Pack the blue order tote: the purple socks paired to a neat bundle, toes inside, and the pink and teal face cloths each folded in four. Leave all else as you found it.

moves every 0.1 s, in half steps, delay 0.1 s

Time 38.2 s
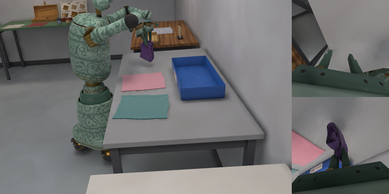C525 R498630763535593496531493595009e475573693 L498646844500600500451500413050e453589902

R586446458496484500500
R594460459498484500500
R600474460498484500500
R604486460496484498500
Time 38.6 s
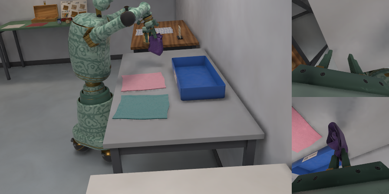C525 R516617754534594498520495598009e471570688 L498646844500600500451500413050e453589902

R603496462496486498500 L500500500
R605502463496486500500
R603508464496486500500
R599512466496488498500
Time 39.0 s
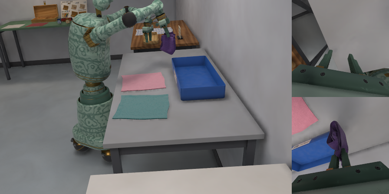C525 R539615746533594499509497600009e474572691 L499646844500600500451500413050e453589902

R595520467496488498500
R585530468496488498500
R562554475496492498500
R532576482498496498500
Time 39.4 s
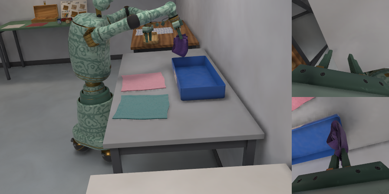C525 R560620738533594501499500600009e479578702 L499646844500600500451500413050e453589902

R510586481
R499586474
R497576457
R497566441
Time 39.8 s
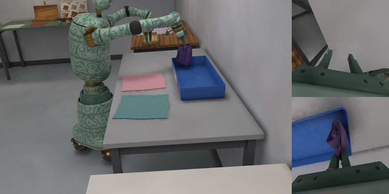C525 R564637734534594500498500600009e481587699 L499646844500600500451500413050e453589902

R494556433
R495550429
R496550433
R495554441
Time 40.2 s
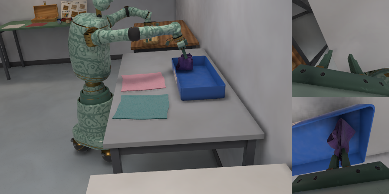C525 R564650720534594501498500600009e479594689 L499646844500600500451500413050e453589902

R496552451
R497552457
R498552466
R499548476
